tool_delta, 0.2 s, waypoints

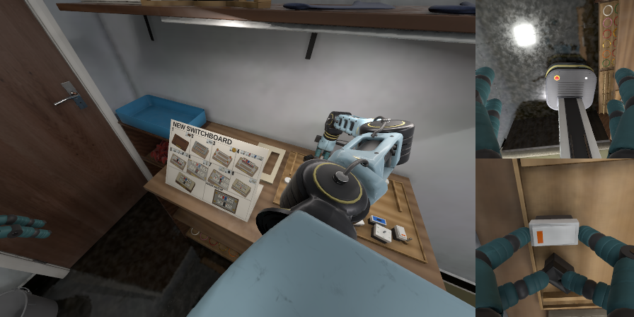R 411 574 559, 0 100 0, -47 0 -88, 41, tips 18 -29 131, 19 28 131, -19 14 109, -19 -13 109. L -466 351 76, 0 100 0, 58 0 81, 112, tips 19 66 131, 19 -66 131, -19 -66 131, -19 66 131. Base. Head -54 46. Camera 622, 0 72 70, 100 0 0

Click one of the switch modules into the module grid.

R492502462500500500485t500503499i500493499m500500500r500500500 L500500500 B500500500 E501500
